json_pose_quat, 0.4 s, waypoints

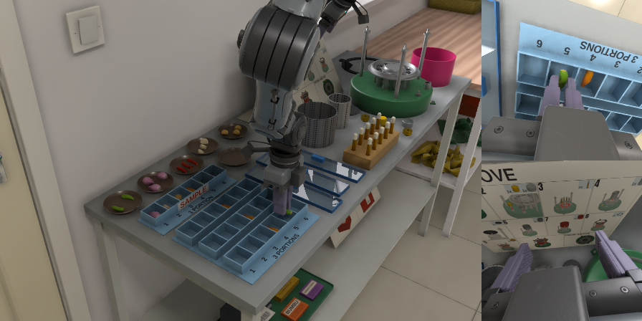R 349 -277 255, 48 -7 -87, 8 -99 12, 94. L 106 307 50, 0 0 -100, -6 100 0, 11. Base. Camera -356 1075 739, 51 -67 -53, -80 -60 0
{"right": {"position": [0.349, -0.277, 0.255], "rotation": [0.050, 0.967, 0.053, 0.246], "gripper": 0.094}, "left": {"position": [0.106, 0.307, 0.050], "rotation": [0.000, 0.031, -1.000, 0.000], "gripper": 0.011}, "base": [0.000, 0.000, 0.000]}

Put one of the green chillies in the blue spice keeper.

{"right": {"position": [0.349, -0.277, 0.256]}, "left": {"position": [0.106, 0.306, 0.026], "rotation": [0.000, 0.032, -0.999, 0.001], "gripper": 0.010}}
